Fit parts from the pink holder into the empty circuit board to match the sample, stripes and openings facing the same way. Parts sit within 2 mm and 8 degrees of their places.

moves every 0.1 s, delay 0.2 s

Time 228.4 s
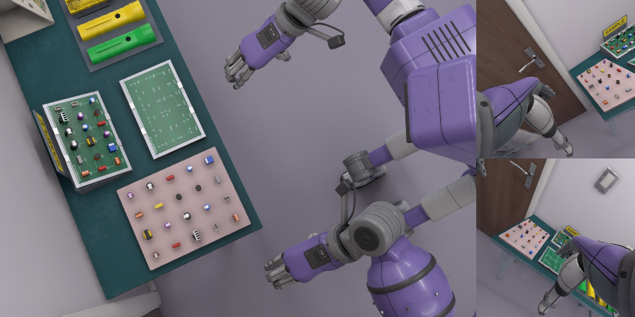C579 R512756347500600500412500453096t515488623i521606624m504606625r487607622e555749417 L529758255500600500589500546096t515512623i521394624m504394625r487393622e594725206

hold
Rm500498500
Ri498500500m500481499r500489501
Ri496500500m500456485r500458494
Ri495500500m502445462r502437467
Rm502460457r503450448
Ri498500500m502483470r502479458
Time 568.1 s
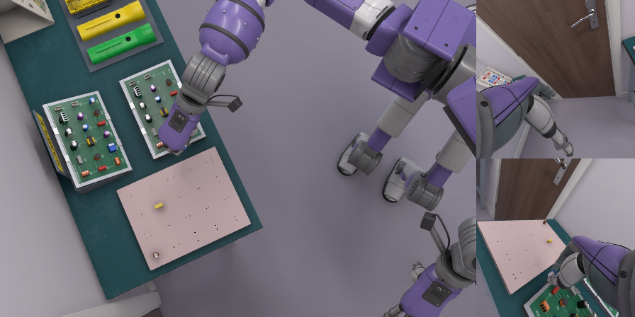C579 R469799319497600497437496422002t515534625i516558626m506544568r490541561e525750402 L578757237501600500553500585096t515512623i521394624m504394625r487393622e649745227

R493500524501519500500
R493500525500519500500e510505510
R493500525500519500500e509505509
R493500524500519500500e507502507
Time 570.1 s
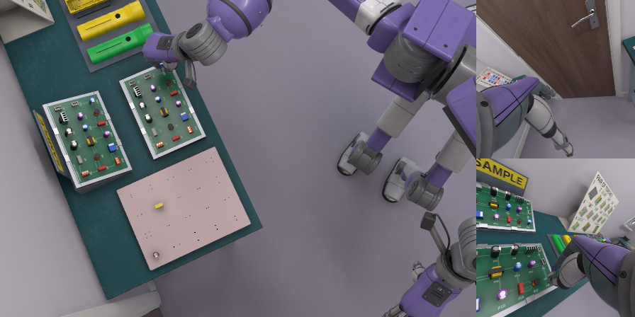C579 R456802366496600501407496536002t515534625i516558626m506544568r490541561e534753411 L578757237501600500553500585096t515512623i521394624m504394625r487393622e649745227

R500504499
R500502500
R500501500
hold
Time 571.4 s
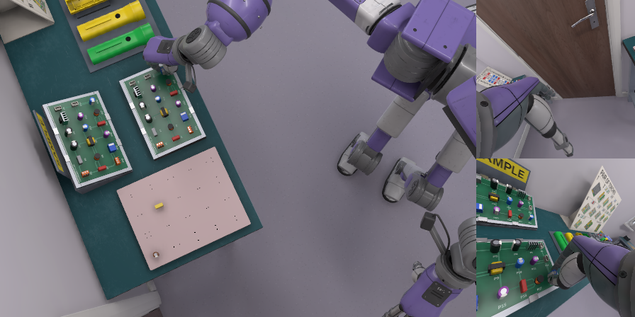C579 R456806366496600501407496535002t515534625i516558626m506544568r490541561e534752411 L578757237501600500553500585096t515512623i521394624m504394625r487393622e649745227

R499502500
R499502500
R500501500
hold
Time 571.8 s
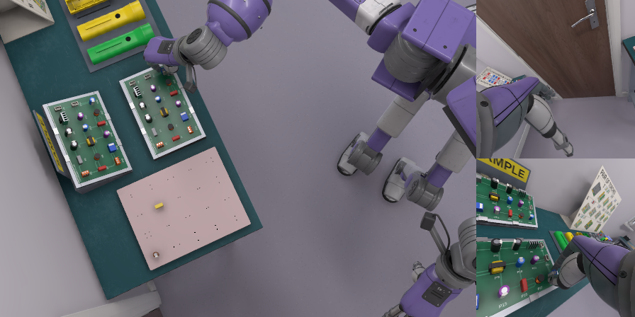C579 R456807366496600501407496535002t515534625i516558626m506544568r490541561e534752411 L578757237501600500553500585096t515512623i521394624m504394625r487393622e649745227

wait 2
Rt501503499i500497499
R500501500t499500500i500499500
Rt500499500i500501500
Rt500498500i500502500
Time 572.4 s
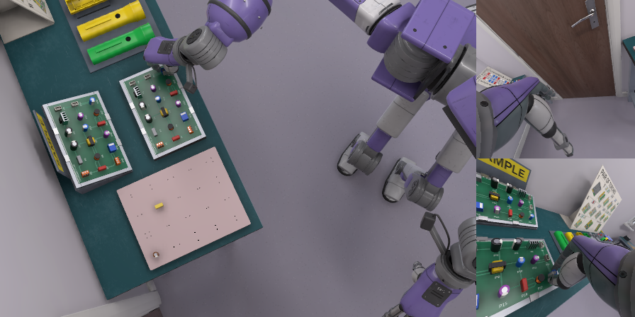C579 R456807366496600501407496535002t515534625i516558626m506544568r490541561e534752411 L578757237501600500553500585096t515512623i521394624m504394625r487393622e649745227

Rt500498500i500503500
R500499500t500497500i500503500
R500495500t500493500i499509500m500500502r500500502
R500489500t500493500i499509500r500499503
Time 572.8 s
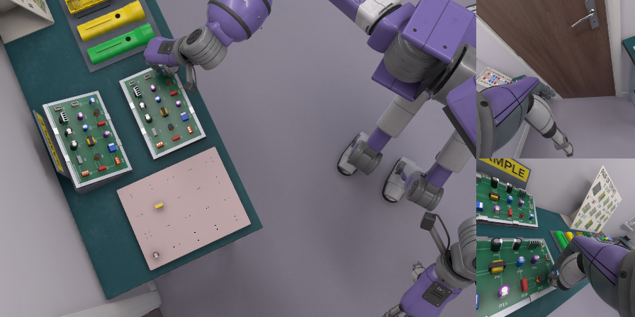C579 R456807366496600501407496535006t515531625i516560626m506544568r490541561e534752411 L578757237501600500553500585096t515512623i521394624m504394625r487393622e649745227

R500479500i499507499m500500502r500499504
R502470501m500500502e502503501
R510465503m500500502r500500502
R519466505m500500502
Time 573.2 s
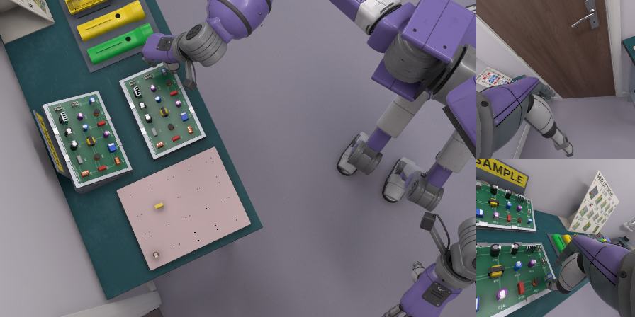C579 R456801366496600501407496535017t515525625i515569626m506544570r490540564e534752411 L578757237501600500553500585096t515512623i521394624m504394625r487393622e649745227

R531464509m500500502
R538462511m500500502
R532470510
R519483506
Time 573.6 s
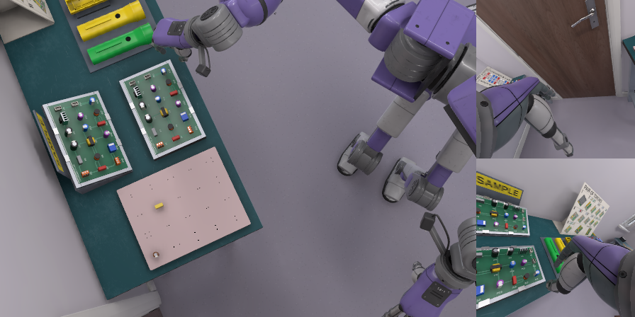C579 R466785369495600501407495535018t515524625i515570625m506544573r490540566e539753415 L578757237501600500553500585096t515512623i521394624m504394625r487393622e649745227

R508493503e504504503
hold
R500500500
hold
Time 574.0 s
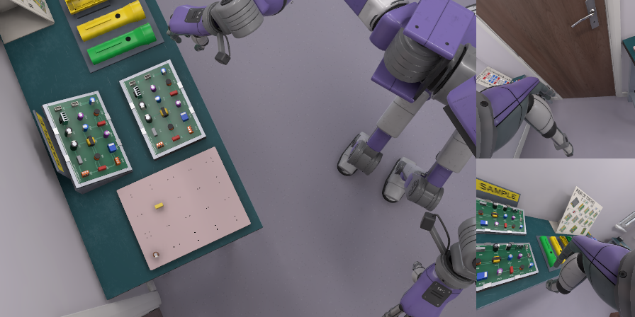C579 R473779371496600501407495535018t515524625i515570625m506544574r490540566e544754418 L578758237501600500553500585096t515512623i521394624m504394625r487393622e649745227

hold
hold
hold
hold
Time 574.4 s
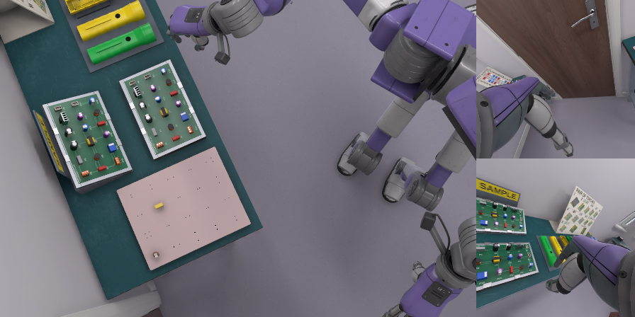C579 R473779371496600501407496535018t515524625i515570625m506544574r490540566e544754418 L578757237501600500553500585096t515512623i521394624m504394625r487393622e649745227

hold
hold
hold
hold
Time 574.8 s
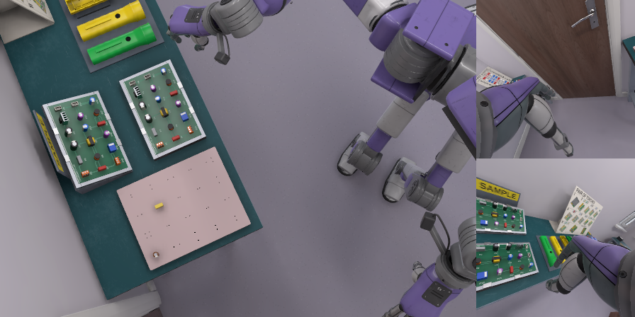C579 R473779371496600501407496535018t515524625i515570625m506544574r490540566e544754418 L578757237501600500553500585096t515512623i521394624m504394625r487393622e649745227

done
